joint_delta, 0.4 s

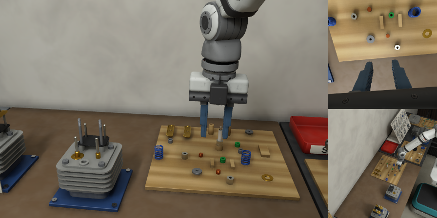R joints -31 25 110 1 45 30, 481 257 136, 0 1 -100, 1 -100 -1, 33. Torso joints 534. Base. Camera -137 285 450, 91 12 -40, 13 -99 0

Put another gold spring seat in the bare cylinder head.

R614536559496406388500 B500500500
